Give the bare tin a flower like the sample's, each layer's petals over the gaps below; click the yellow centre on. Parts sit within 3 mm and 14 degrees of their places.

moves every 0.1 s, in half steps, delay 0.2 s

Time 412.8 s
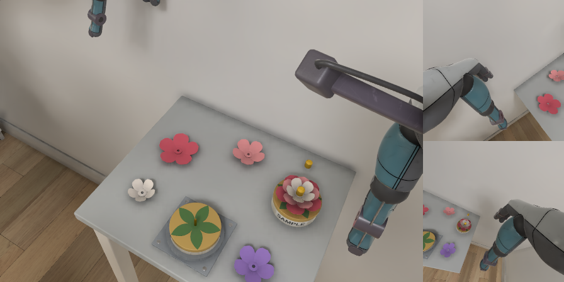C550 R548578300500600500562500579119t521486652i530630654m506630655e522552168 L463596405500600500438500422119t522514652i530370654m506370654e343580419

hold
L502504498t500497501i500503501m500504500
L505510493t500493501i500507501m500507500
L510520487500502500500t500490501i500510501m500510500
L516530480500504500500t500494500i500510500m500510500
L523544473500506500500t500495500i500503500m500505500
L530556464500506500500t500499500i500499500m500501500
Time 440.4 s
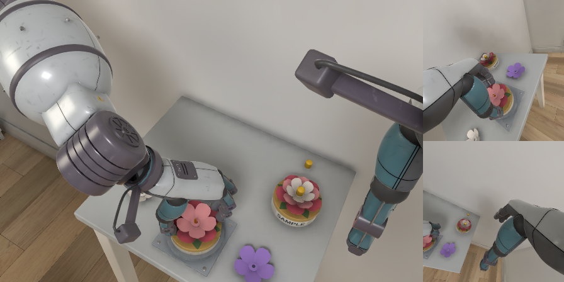C550 R548578300500600500562500579119t521486652i530630654m506630655e522552168 L497648325501600500407501463077t521492653i530394655m506395655e401575406

L500496500
L500488500
L493480505e488484503
L480476517500504500500e467482512
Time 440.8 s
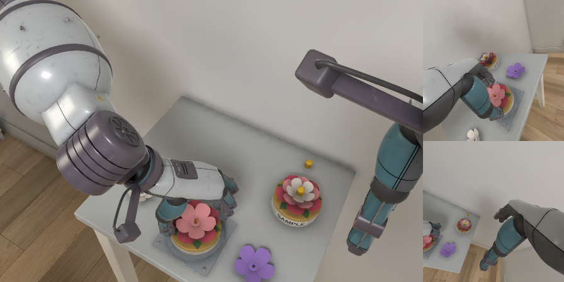C550 R548578300500600500562500579119t521486652i530630654m506630655e522552168 L497647325501600500407501463079t521492653i530393655m506392655e401574406

L462480531500506500500e441486526
L444488548498508500500e414492535
L429504557498510500500e396510539
L423510564498510500500e382514539
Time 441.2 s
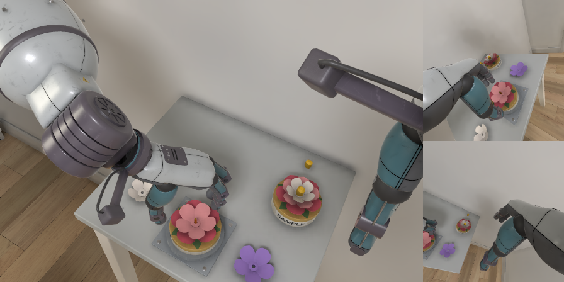C550 R548578300500600500562500579119t521486652i530630654m506630655e522552168 L490643330501600500406501467079t521492653i530393655m506392655e390571411

L425520560500510502500e387516533
L434528553500510502500e398524525
L449532541500508502500e418522519
L464534531498506502500
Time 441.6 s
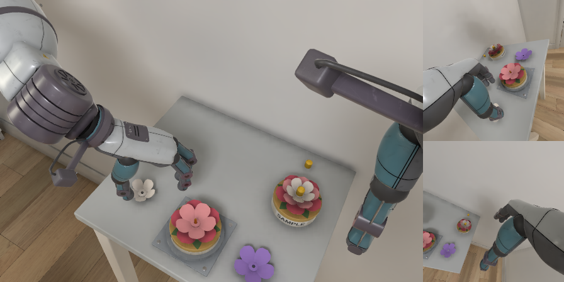C550 R548578300500600500562500579119t521486652i530630654m506630655e522552167 L475646342501600499403501474079t521492653i530393655m506392655e366575417

L480528517
L491524507
L498514502
hold
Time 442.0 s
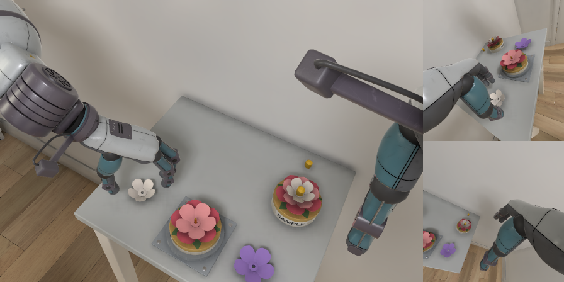C550 R548578300500600500562500579119t521486652i530630654m506630655e522552167 L469652347500600498403500477079t521492653i530393655m506392655e358579419

hold
hold
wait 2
L500512502502500500500t500497500i500503500m500504500
L500526502t500495500i500504500m500505500
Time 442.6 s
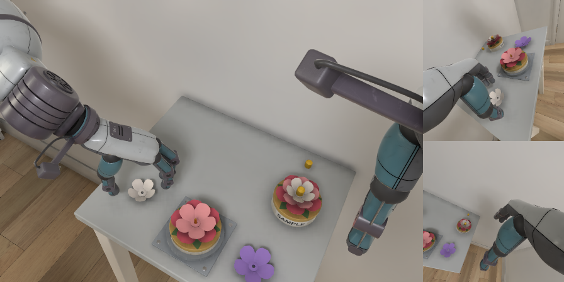C550 R548578300500600500562500579119t521486652i530630654m506630655e522552168 L469653347500600499403500477079t521492653i530393655m506392655e358580419

L500530502i500504500m500505500
L500522502t500496500i500504500m500504500
L500512502t500501500i500500499m500501500
Lt501492500i500505500m500503500
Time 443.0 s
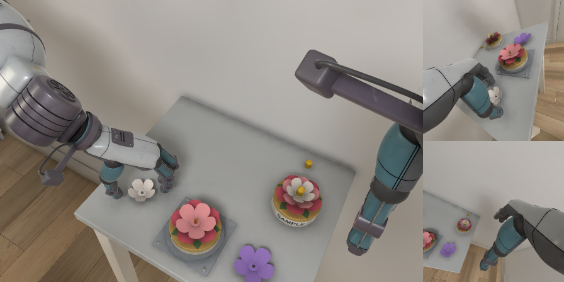C550 R548578300500600500562500579119t521486652i530630654m506630655e522552168 L469658347500600499403500477070t521488653i530397655m506397655e359583419

Lt501500500i500501500m500501500
Lt500498500i500503501m500502500
Li500499500m499500500
hold
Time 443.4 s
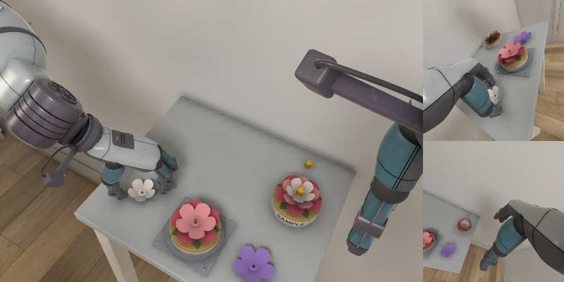C550 R548578300500600500562500579119t521486652i530630654m506630655e522552168 L469659347500600499403500477065t521485653i530400655m506399655e358584419

hold
Lt500497500i500504500m500504500
Lt500495500i500505500m501505500
Li500505500m501505500
Lt500496500i500505500m500506500
Lt500496500i500505500
Lt500496500
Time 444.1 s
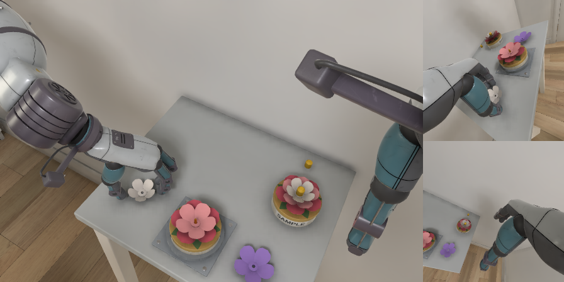C550 R548578300500600500562500579119t521486652i530630654m506630655e522552168 L469659347500600499403500477056t521481654i530404655m506404655e358584419

Lt500499500i500501500
hold
L500498500t500498500i500502500m500502500
L500492500e500488500
L502482498500502500500e502480498
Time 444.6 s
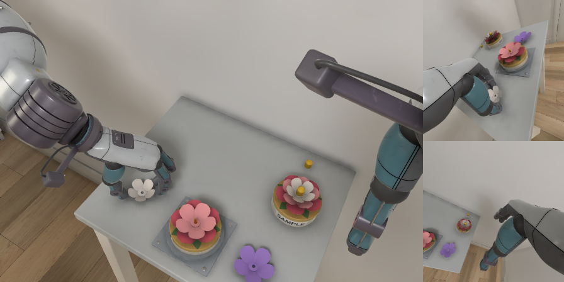C550 R548578300500600500562500579119t521486652i530630654m506630655e522552168 L469659347500600499403500477051t521479654i530407655m506408655e358584419

L503470496t500497499e502476498
L513458490500506500500t500498499e511472495
L524452479500514500500e525466491
L542448466500522500500e541460489
